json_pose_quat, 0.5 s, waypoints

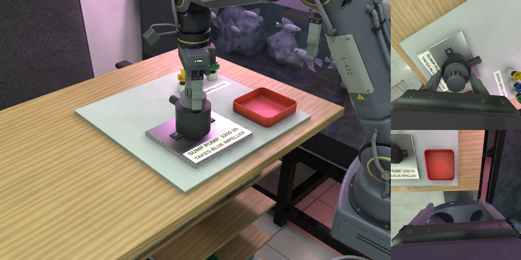R 309 21 203, 0 0 -100, 0 -100 0, 110. L 478 267 107, 0 0 -100, 80 -60 0, 67. Camera -74 874 549, 56 -62 -54, -74 -67 0
{"right": {"position": [0.309, 0.021, 0.203], "rotation": [0.001, 1.000, 0.000, -0.001], "gripper": 0.110}, "left": {"position": [0.478, 0.267, 0.107], "rotation": [0.001, 0.894, 0.448, -0.002], "gripper": 0.067}}

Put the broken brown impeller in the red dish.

{"right": {"position": [0.308, 0.021, 0.203], "rotation": [0.000, 1.000, 0.000, 0.000]}, "left": {"position": [0.478, 0.267, 0.108], "rotation": [0.002, 1.000, 0.014, -0.001], "gripper": 0.027}}
